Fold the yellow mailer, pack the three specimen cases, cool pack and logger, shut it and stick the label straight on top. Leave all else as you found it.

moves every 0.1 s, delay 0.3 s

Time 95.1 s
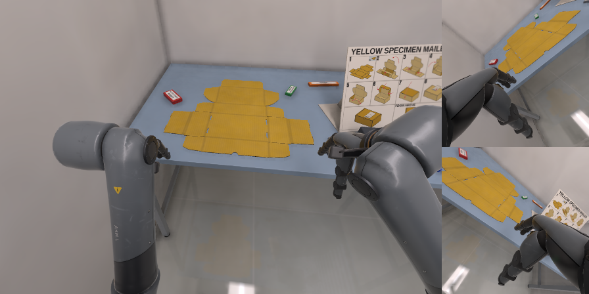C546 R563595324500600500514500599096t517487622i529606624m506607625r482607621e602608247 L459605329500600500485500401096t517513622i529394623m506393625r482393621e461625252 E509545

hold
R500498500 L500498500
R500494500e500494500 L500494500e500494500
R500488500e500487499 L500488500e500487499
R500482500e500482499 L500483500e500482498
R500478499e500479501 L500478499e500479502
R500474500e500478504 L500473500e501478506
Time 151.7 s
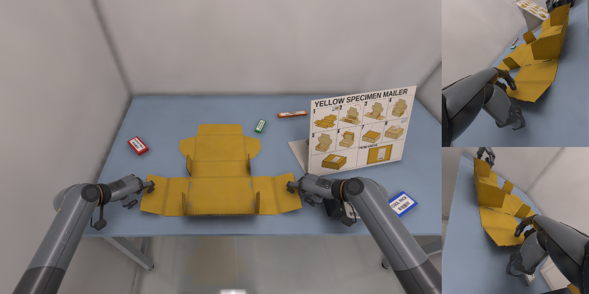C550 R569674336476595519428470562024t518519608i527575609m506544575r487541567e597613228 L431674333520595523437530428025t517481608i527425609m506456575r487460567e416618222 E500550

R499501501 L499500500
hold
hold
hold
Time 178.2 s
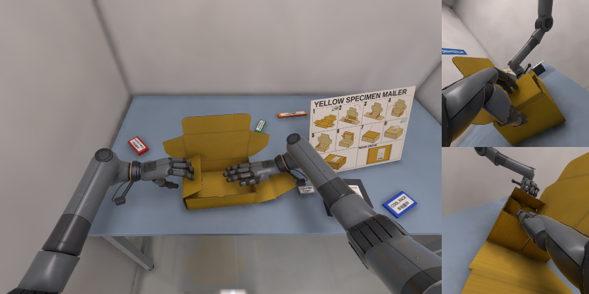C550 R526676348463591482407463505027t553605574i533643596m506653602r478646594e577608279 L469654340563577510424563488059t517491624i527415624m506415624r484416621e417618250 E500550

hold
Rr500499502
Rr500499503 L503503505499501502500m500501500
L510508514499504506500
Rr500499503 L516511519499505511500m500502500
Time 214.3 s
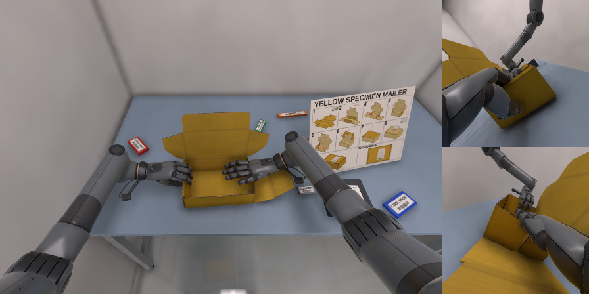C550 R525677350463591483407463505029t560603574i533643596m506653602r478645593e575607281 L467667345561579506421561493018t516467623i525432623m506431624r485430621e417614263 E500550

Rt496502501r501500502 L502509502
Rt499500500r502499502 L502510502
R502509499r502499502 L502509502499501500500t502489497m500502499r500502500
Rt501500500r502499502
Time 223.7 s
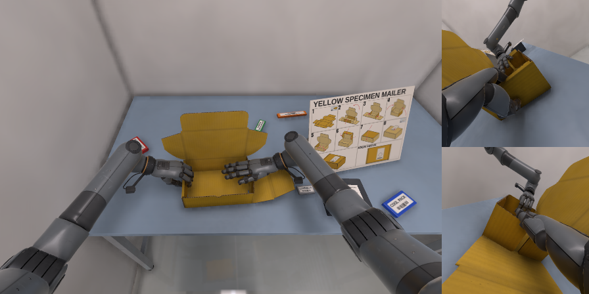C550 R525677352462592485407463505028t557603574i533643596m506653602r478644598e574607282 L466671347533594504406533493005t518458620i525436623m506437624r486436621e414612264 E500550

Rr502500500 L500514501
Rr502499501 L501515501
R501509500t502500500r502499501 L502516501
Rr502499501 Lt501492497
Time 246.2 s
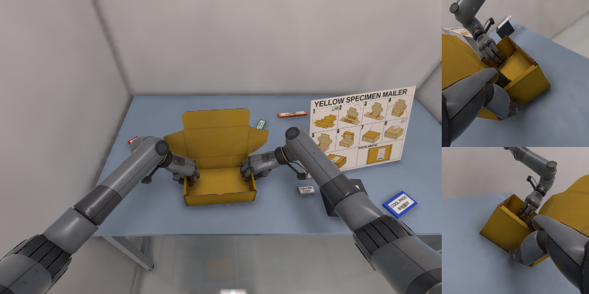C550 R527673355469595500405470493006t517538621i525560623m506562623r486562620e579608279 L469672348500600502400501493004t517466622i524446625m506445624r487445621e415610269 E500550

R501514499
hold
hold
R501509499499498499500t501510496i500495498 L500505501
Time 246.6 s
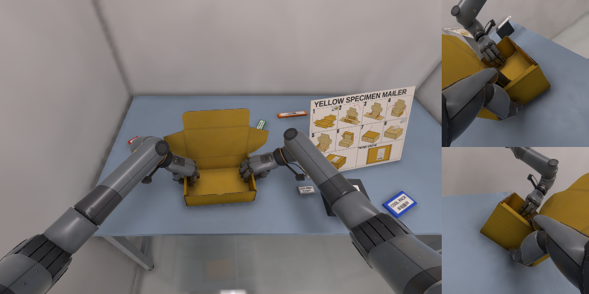C550 R527674355470595500405470493009t517536622i525560623m506562623r486562620e579608280 L469672348501600502400501493004t517466622i524446625m506445624r487445621e415610269 E500550

R501505499498498495500t502519492i499490496m500497499r500498500 L499506501
R501504499498498494500t503521491i499489496m500496499 L498506501
R500503499500499494500t503520492r500498500 L498507500
R500502499500500495500i499488496m500497499r500497499 L497508500
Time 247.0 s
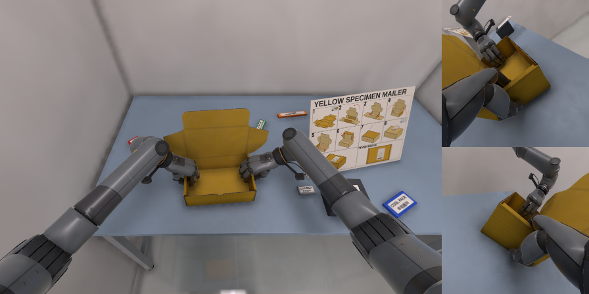C550 R527674355475597498404475492006t517538621i525559623m506562623r486562620e579607279 L469672348501600501400501493004t517466622i524446625m506445624r487445621e415610268 E500550

R500502499500500497500i499487496m500496499 L496508500
Ri499486495m500495498
hold
Rt504519492i499485494
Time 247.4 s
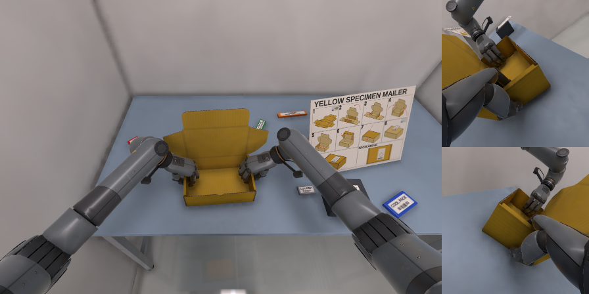C550 R527674354482598499402482491004t516539621i525559623m506561623r486561620e580607279 L469672348501600502400501493004t517465622i524446625m506445624r487445621e415610268 E500550

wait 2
R502506500499500503500
R503509500499500506500
R503511499499500505500
R503514499
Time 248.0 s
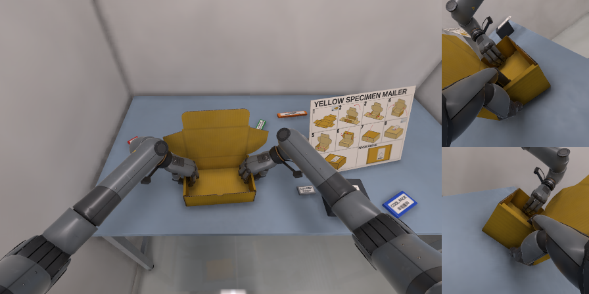C550 R527674354480598498402480491004t517540621i525559623m506560623r486561620e579607279 L469672348501600502400501493004t517465622i524446625m506445624r487445621e415610268 E500550

R502517499t503521491i499487495m500495499
R502519499
hold
R500503503499500500500 L500503503499500500500
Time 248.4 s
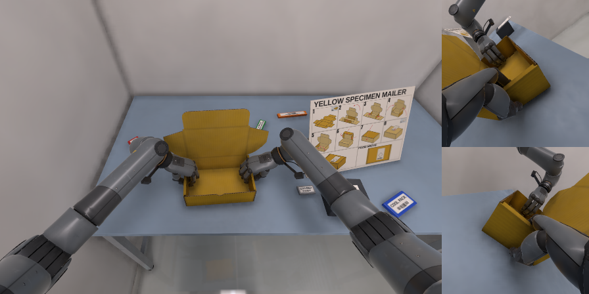C550 R527675355476597499403476491004t517539621i525559623m506560622r486561620e579607280 L469672349501600502400501493004t517465622i524445625m506445624r487444621e415611269 E500550

hold
R500504503500500502500 L500503503
Lt502477491i499515493
hold
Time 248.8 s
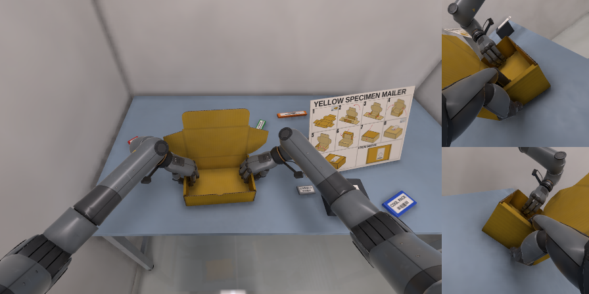C550 R527674355478598498403478492004t517540621i525559623m506560623r486561620e579607279 L469672348501600502400501493004t517465622i524446625m506445624r487445621e415610268 E500550

Rt503519492m500496498r500498500 L500503501500500500500
R500505501t502514495i499490497m500497499r500499500
R500506501t502510497i499492498m500499499
R500507501t502507498i499494499m500499500
Rt501506499i500495499
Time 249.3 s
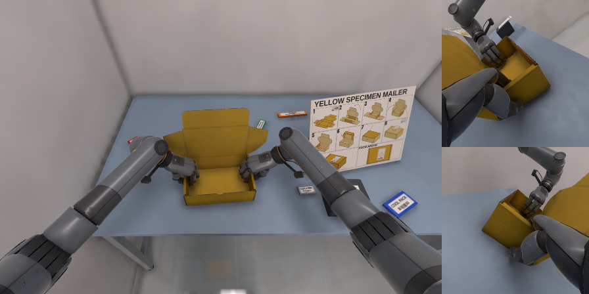C550 R527674355477597499403477492004t517539621i525559624m506560623r486561621e579607279 L469672348501600502400501493004t517465622i524446624m506445624r487445621e415610268 E500550

R500509501t501505499m500500501
R500512501t500504499i500496499
R499515500 L500503501
R499518500t500503500
Rt500502500i500496499m500500499
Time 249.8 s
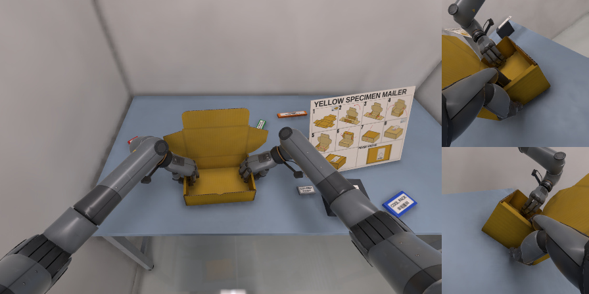C550 R527675356477597499403477491005t518539621i525560624m506561624r486561621e578607281 L469672349501600502400501493004t517466622i524446624m506445624r487445621e415610269 E500550

R500502503499500500500r500499500 L500502503
hold
L500502503
hold
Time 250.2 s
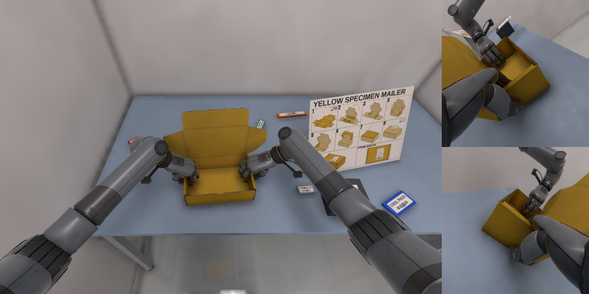C550 R527674356479598499403479491006t517538622i525560625m506562624r486562621e578607280 L469672348501600502400501493004t517465622i524446624m506445624r487445621e415610268 E500550

hold
R500505500500500501500 L500502501t501480492i499513494m500507497
R500507500t501507498i500495498m500498500 L500501501t500491497i500505498m500503499r500501500
R500507500i500494498 Lt500501500i500499500m500499500r500499500
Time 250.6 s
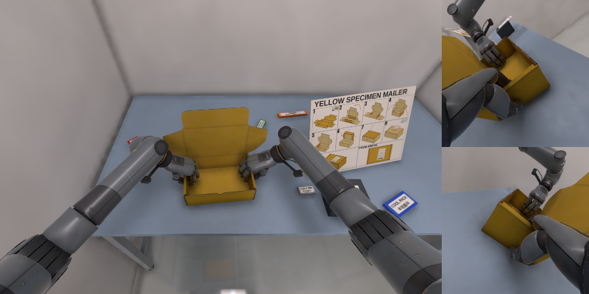C550 R527674356478598499403478491006t518538622i525560624m506562624r486562621e578607280 L469672348501600502400501493004t517466622i524446624m506445624r487445621e415610268 E500550

Lt500501500i500499500m500499500r500499500
Rr500498499 Lt500502500i500499500m500498500r500498500
L500500502t500502500i500498500m500498500r500497500
L500495501t500504500i500495500m500495500r500495500
L500488501t500508501i501488500m500490500r499492500
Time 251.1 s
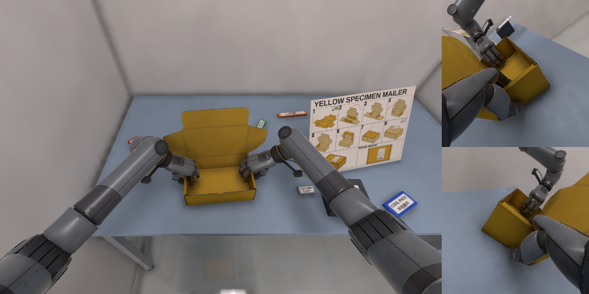C550 R527674356478598499403478491005t518539621i525560624m506561624r486562621e578607280 L469672348501600502400501493008t517468623i524444625m506444624r487444621e415610268 E500550

R499507500 L500476501t500505501i501490500r499491500
L500465502t500502501i501494500
L504458501499498497500i500499500
L510458499499494495500
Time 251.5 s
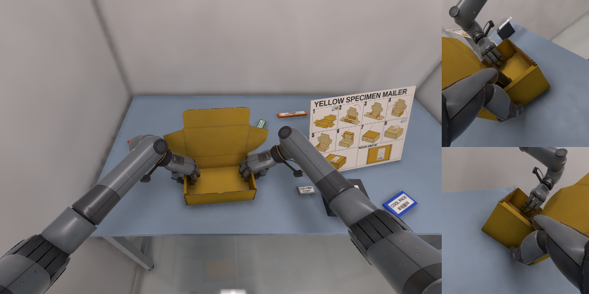C550 R527674356478598499403478491005t518539621i525560624m506561624r486562621e578607280 L469666348501600502400501493024t517474623i525433625m506434624r486435621e413610268 E500550

L524471496501485494500
L539486493503477493500
L548495491504473493500
L551497491505473493500e532526467
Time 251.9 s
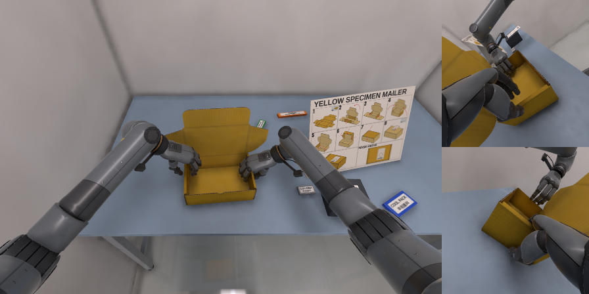C550 R527674356478598499403478491005t518539621i525560624m506561624r486562621e578607280 L472650348505600502401505486025t517474624i525432625m506433624r486432621e411610265 E500550

L553498490505473493500
L554498490505473493500
L553497490505473493500e547516470
L553498490505473494500e541510477
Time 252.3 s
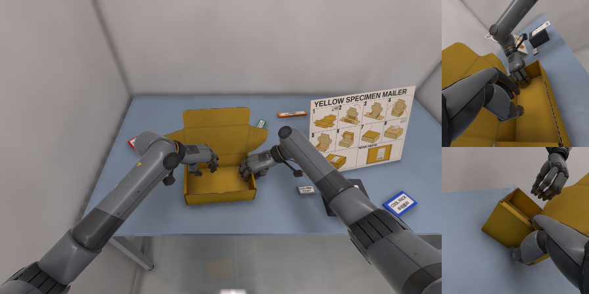C550 R527675356478598499403478491005t518539621i525560624m506561624r486562621e578607281 L493647344513599512415517450025t517474624i525432625m506433624r486432621e424620252 E500550

L554498490506473494500e541506482
L552497491506476494500e540503487
L534498494504485496500e526500493
L514500498
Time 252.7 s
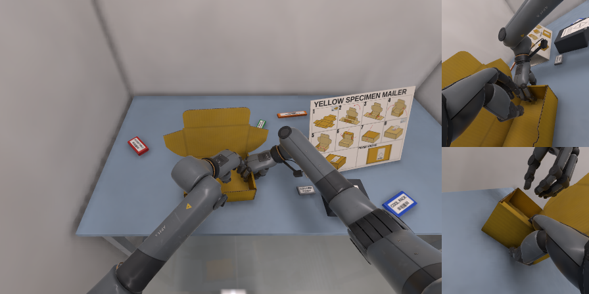C550 R527675356478598499403478491005t518539621i525560624m506561624r486562621e578607281 L518645340514596526449529419025t517474624i525432625m506433624r486432621e443625242 E500550

hold
hold
hold
hold
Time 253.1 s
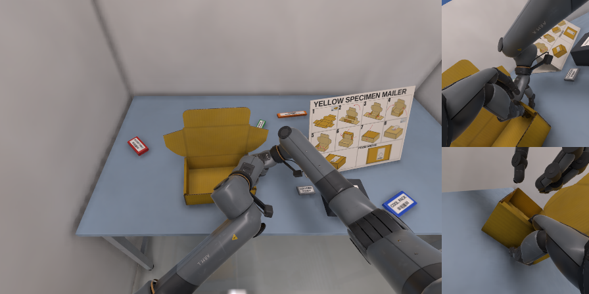C550 R527675356478598499403478491005t518539621i525560624m506561624r486562621e578607281 L527644338514594531462534414025t517474624i525432625m506433624r486432621e450625240 E500550

Lt505498500i500496501m500499501
Lt528487498i502478500m500487504r500495501
Lt547467486i505450491m500460503r498477503
Lt545450469i506441480m500433489r495449495
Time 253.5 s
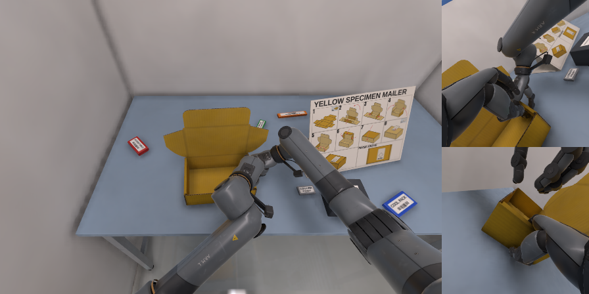C550 R527675356478598499403478491005t518539621i525560624m506561624r486562621e578607281 L527645338514594531461534414025t518474624i525431625m506432624r486432621e449625240 E500550

Lt520443458i505454477m500438480r494438480
L499501502t492453464i503475481m500458476r495452475
Lt486473480i501489489m500482484
Lt496493494i500499499m500495494
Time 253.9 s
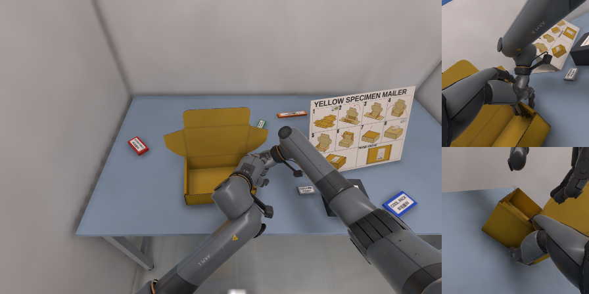C550 R527675356478598499403478491005t518539621i525560624m506561624r486562621e578607281 L527645338514594531461534414042t571434603i531375613m506377624r482393621e449625240 E500550

Lt497506505i497522518m500520513r501506506
Lt493520512i494554529m500567519r504543521
Lt482533511i492575522m500596488r508586504
Lt471542503i493569506m500578459r507587465
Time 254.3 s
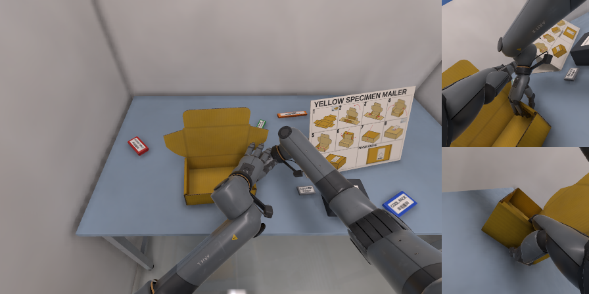C550 R527675356478598499403478491005t518539621i525560624m506561624r486562621e578607281 L526645338514594531461534414028t563400576i533361601m506351605r478358599e449625240 E500550

Rt499507498m500498498r500499500 Lt472536496m500537458r504553451
Lt480524494
Lt488512496i500503499m500502493
Lt492505494i500495501m500500495r500501494
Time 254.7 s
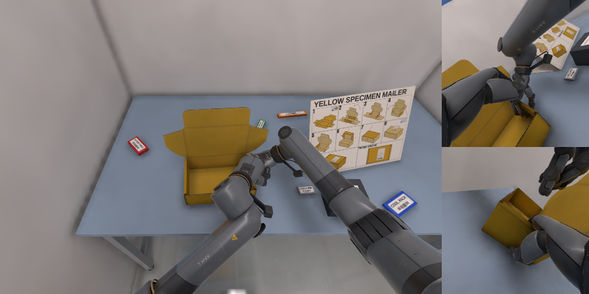C550 R527675356478598499403478491005t518539621i525560624m506561624r486562621e578607281 L526645338514594531461534414000t539438587i524443627m506453590r487454591e449625240 E500550

L501507505t491504496i501492503r500500495e496500506
L503518511t491503494i501491504e489499518
L504523512t491504496i501489505e487498521
L502520507t491504494e489498514
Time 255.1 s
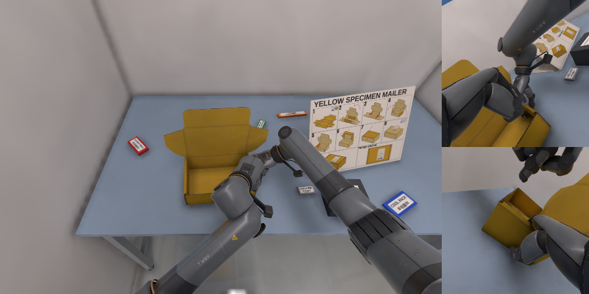C550 R527675356478598499403478491005t517539621i525560624m506561623r486562621e578607281 L526646339514594531461534414000t535453586i522466617m506456576r487460568e449625241 E500550

L500514502t491505496e492499507
L499509501t492505494e493499505
L500507502t492506495i501485508e494498506
L500506502t492506494i501486507e494498507
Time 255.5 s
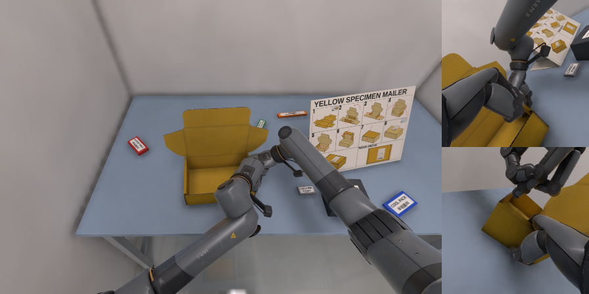C550 R527675356478598499403478491005t517539621i525560624m506561623r486562621e578607280 L527653341513594531461534414000t535453586i522468615m506456575r487460567e444624248 E500550

L500506502t492506495i501485507e494499507
L500506502t493506495e494499507
L500507502t493506495i502481509e495499505
Lt497501497i501484507e498499503
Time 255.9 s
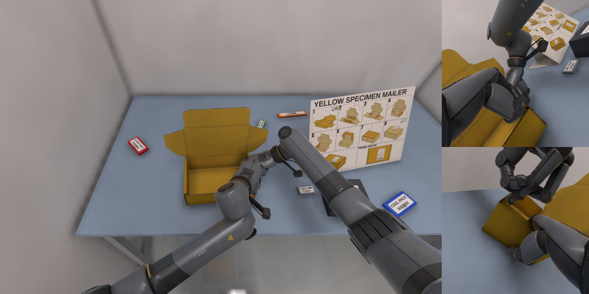C550 R527675356478598499403478491005t517539621i525560624m506561623r486562621e578607281 L527655342514594532461534414000t535455586i522469615m506456575r487460566e442624251 E500550

L500507503t498500498i501485507
Lt498499498i501486506
Li500495502
L499497501t498498499i500498501e497499503
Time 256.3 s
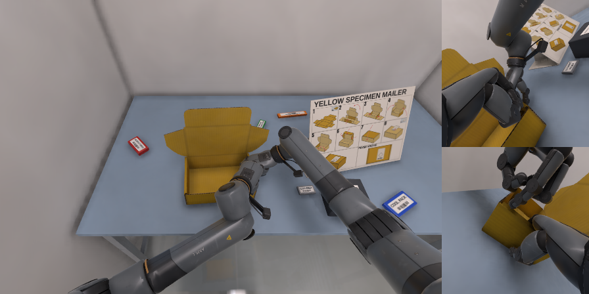C550 R527675357478598499403478492005t517539621i525560624m506561623r486562621e578607281 L528656342514594531461534414000t528459582i523454622m506456575r487460566e441623253 E500550

L499489501e491496510
L500488502i500504499e491496512
Li499507498e495498507
L500500501t499499499i499507498
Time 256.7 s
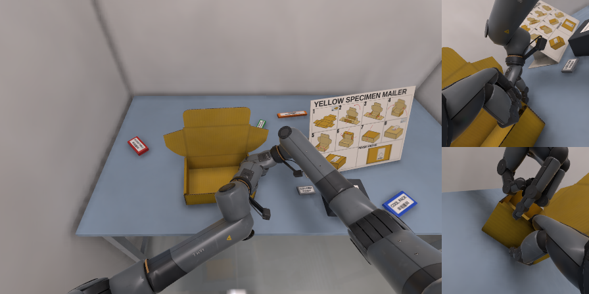C550 R527675356478598499403478491005t517539621i525560624m506561623r486562621e578607281 L528655342514594531461534414000t525457581i524444626m506456575r487460566e439623254 E500550

hold
Li500503499
hold
Lt500499500
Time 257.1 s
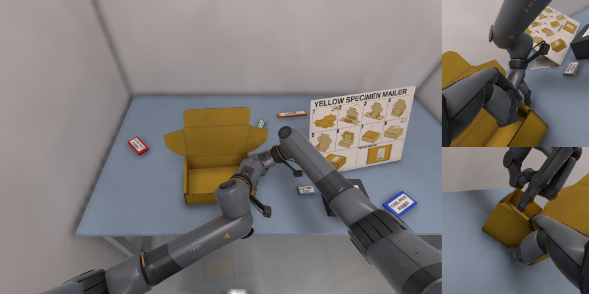C550 R527675356478598499403478491005t517539621i525560624m506561623r486562621e578607281 L527653342514594531461534414000t524457581i524452624m506456575r487460566e438622256 E500550

R499508500t501507498m500498500r500498499
R499509500
R499511500
R499513500
R499514500
R499516500
hold
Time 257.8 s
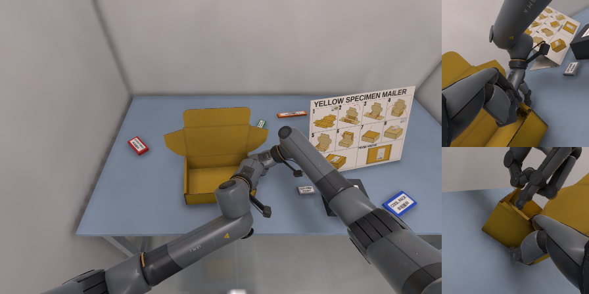C550 R527675357478597499403478491005t518540621i525560624m506562624r486562621e577607281 L527653342514594531461534414000t524456581i524452624m506456575r487460566e438622256 E500550

R499517500
hold
hold
R500503503
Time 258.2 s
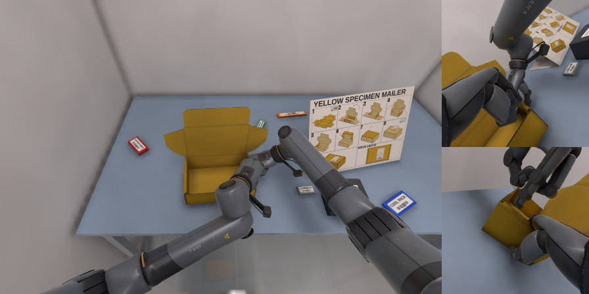C550 R527675357478597499403478491005t518540621i525560624m506562624r486562621e577606282 L527653342514594532461534414000t524456581i524452624m506456575r487460566e438622257 E500550

hold
hold
hold
R500503499
L501501500e504501495
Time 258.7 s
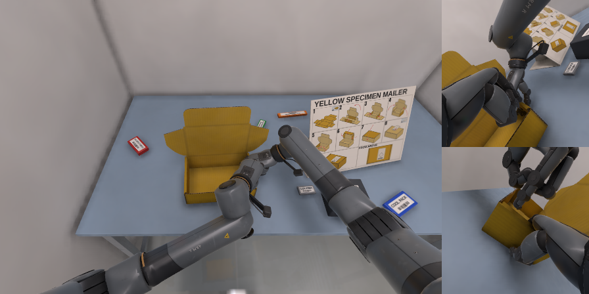C551 R527674357478598499403478491005t518540621i525560624m506561624r486562621e578606280 L527653341514594531461534414000t524456581i524452624m506456575r487460566e438622255 E500550

Le510504487
R501503500 Le515505482
hold
hold
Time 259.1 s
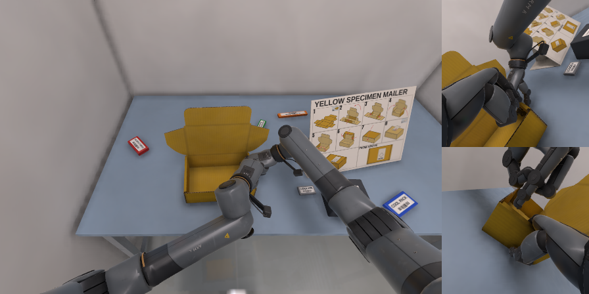C550 R527675357478597499403478492005t518539621i525560624m506561624r486562621e578606281 L528653341514594531461534414000t524456581i524452624m506456575r487460566e440623253 E500550

R500503500
L500501501
hold
hold
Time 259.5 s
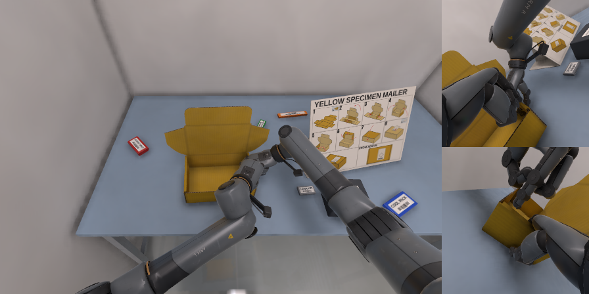C550 R527675357478597499403478491005t518540621i525560624m506561624r486562621e577606281 L528653341514594531461534414000t524456581i524452624m506456575r487460566e442624250 E500550

R500503500t500503499i500496499m500499500r500499500 L491490500e487498505
R499504500t501500500i500499500m500499500r500499500 L482481499e477497507
Rt500499500i500501500m500501500r500501500 L476483500500499500500e480498499
Rt500499500i500501500m500502500r500502500 L473489503500497500500e486500491
Rt500499500 L471493504500497500500e486500490
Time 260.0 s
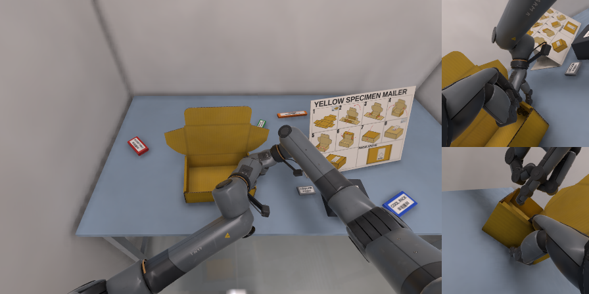C550 R527675357478597499403478492006t518539621i525561625m506562624r486562621e577606281 L524649341514594531461534414000t524456581i524452624m506456575r487460566e437623252 E500550

L470496505500497500500e483499491
L470496505500497500500
Rr500499500 L472497504500497500500
R500506499t500499501 L482498503
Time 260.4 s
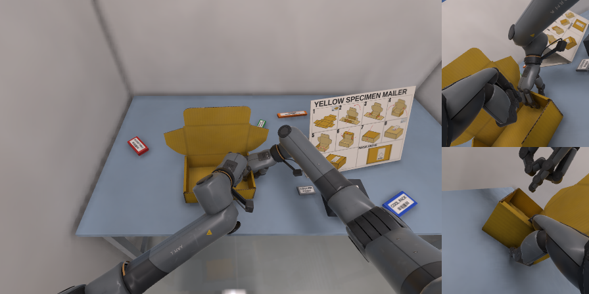C550 R527675357478597499403478492008t518539621i525562625m506564624r486564621e577606281 L510645342513594532465535413000t524456581i524452624m506456575r487460566e430623248 E500550

R500509499
R500511499t499498501i500499499
R500513499r500499499
hold
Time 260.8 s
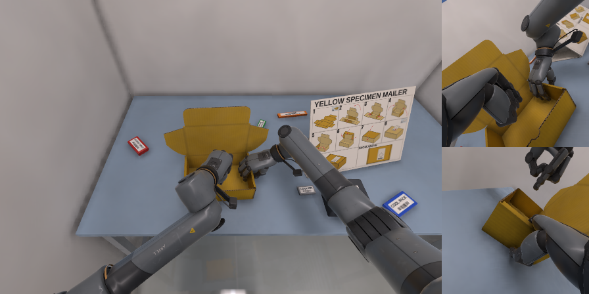C550 R527675357478597499403478492008t518539621i525563625m506564624r486564621e577606282 L504644343512594533467535412000t524456581i524452624m506456575r487460566e426622246 E500550

Rr500498499
Rt498489503i500501500m500501500r500501500
Rt499494503i500498500m500499500
Rt499498501i500497499 Li500501500
Lt500500508i501492503m500500504r500500501
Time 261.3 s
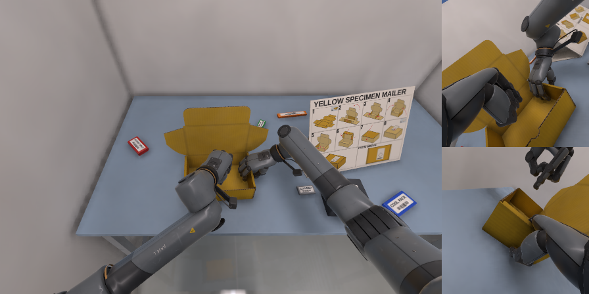C550 R527675358478598499403478491008t518539620i525564624m506564624r486564620e577606282 L504644343512594533467535412000t524456581i524452624m506456575r487460566e426622246 E500550

Lt498508527i502474505m500497520r500502513
Lt495531541i504454502m500475541r500489538
Lt494553532i504455499m500451542r497453552
Lt496547514m500443526r495436538
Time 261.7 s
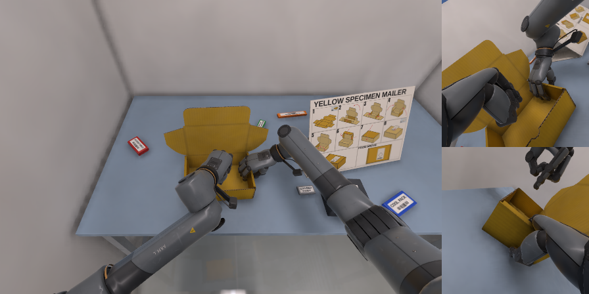C550 R527675358478598500403478491008t518539620i525563624m506564624r486565621e577606282 L504644343512594533467535412000t524456585i524448625m506456578r487460567e426622246 E500550

Lt498526500i502482496r496447514
Lt499510497m500482500r498478500
Lm500494499r499491498
hold
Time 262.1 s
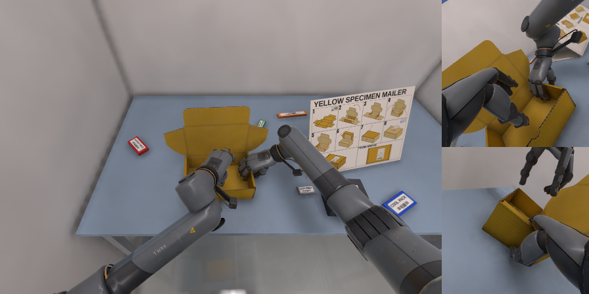C550 R527675358478598500403478491008t518539620i525563624m506564624r486565621e577606282 L504644343512594533467535412093t517509623i529399625m506399625r483402623e426622246 E500550

Rt499500501i500496499m500498499
hold
L499502503499500500500
L496504505498501501500
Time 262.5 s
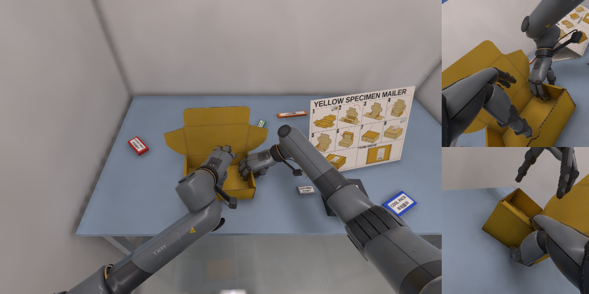C550 R527675358478598500403478491007t518540620i525563624m506563624r486565621e577606282 L504644343512594533467535412096t517513622i529394623m506393625r482394621e426622246 E500550

L490506507496502503500e498499503
L484509509494503506500e499499503
L481511510493506507500e498498506
L477512511491509508500e496497508
L476511510490512507500e496497509
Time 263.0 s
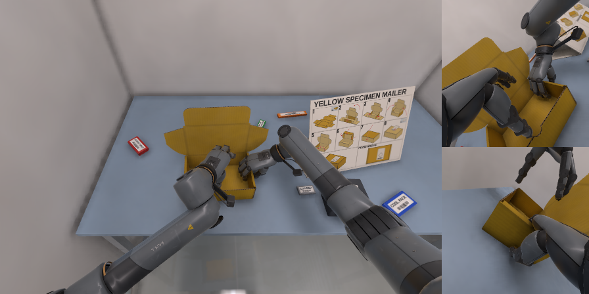C550 R527675358478598500403478491007t518540620i525563624m506563624r486565621e577606282 L500646345508596527463528412096t517513622i529394623m506393625r482394621e425622248 E500550

Rt499498501i500497499m500499500 L478507508490515506500e495497510
L480504506491519504500e495496510
L484499504493521502500e495496510
L487495503495522499500e495495510
